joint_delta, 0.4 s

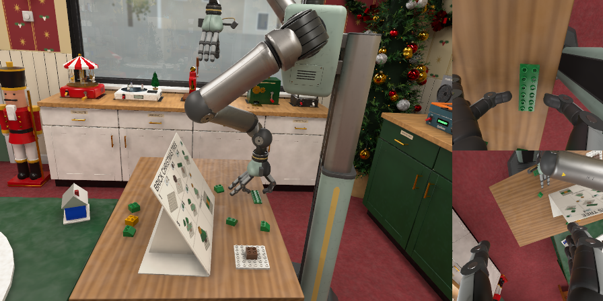R joints 138 19 -105 115 -71 42 97, 409 -39 526, 0 0 -100, 0 100 0, 126, tips 0 -75 145, 23 74 147, 0 74 147, -23 74 147. L joints 54 14 -123 115 -66 -49 -152, 172 67 20, 0 0 -100, -95 -30 0, 47, tips 0 33 128, 23 -103 129, 0 -32 131, -23 -100 131. Torso joints 864. Base. Camera 64 1168 621, 20 -91 -36, -97 -24 6

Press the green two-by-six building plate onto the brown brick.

L486502486464553497444501t500501501i500500500m500500500r500497497 B500500500
